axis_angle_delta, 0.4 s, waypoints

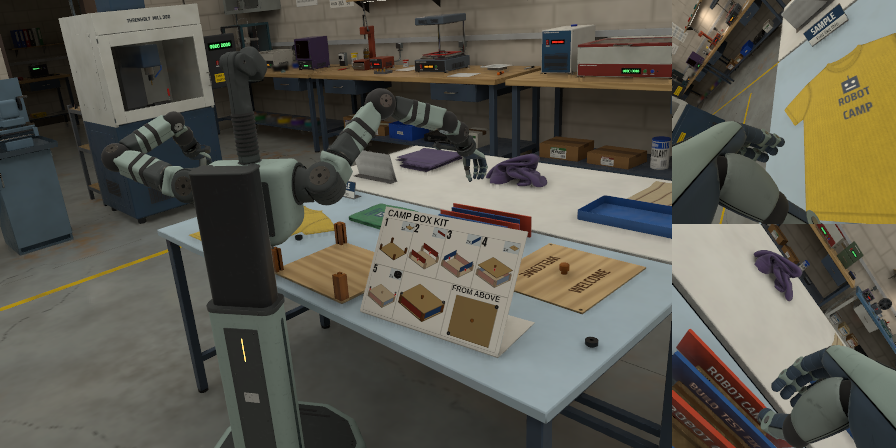R 519 -581 1016, 0 0 -100, 87 -48 0, 21, tips 13 24 103, 18 56 105, 3 59 105, -10 59 102. L 423 365 1061, -1 0 -100, -100 -5 1, 81, tips 13 10 103, 18 -89 104, 3 -89 105, -11 -90 102. Base. Camera -1484 -764 1613, 89 30 -34, 29 -95 -10

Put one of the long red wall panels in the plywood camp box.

right position: 3.7 -3.8 -3.2; rotation: 0.12 -0.05 0.99 1.3; gripper: 1.9; thumb: 0.0 -0.1 0.1; index: 0.0 0.0 0.0; middle: 0.0 -0.2 0.0; ring: 0.0 0.0 0.0
left position: 0.0 0.0 0.0
base: 0.0 0.0 0.0
